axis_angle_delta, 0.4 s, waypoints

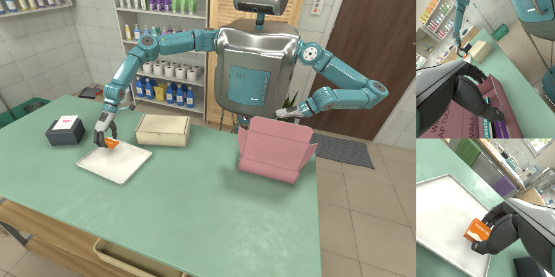R 640 -482 836, 6 0 -100, 100 -5 6, 42, tips 15 14 124, 21 70 125, 4 71 126. L 350 194 913, 3 -14 -99, -17 98 -14, 82, tips 15 2 125, 21 -95 125, 5 -95 125. Base. Camera 1164 182 1465, -73 -27 -63, -37 93 3

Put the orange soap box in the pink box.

right position: -0.3 0.5 6.1; rotation: -0.03 0.08 1.00 0.5; gripper: 2.7; thumb: 0.1 1.1 -0.1; index: 0.0 -0.7 -0.1; middle: 0.0 -0.5 -0.1
left position: 0.0 0.0 0.0; gripper: 8.3; index: 0.0 0.0 0.0; middle: 0.0 0.0 0.0
base: 0.0 0.0 0.0
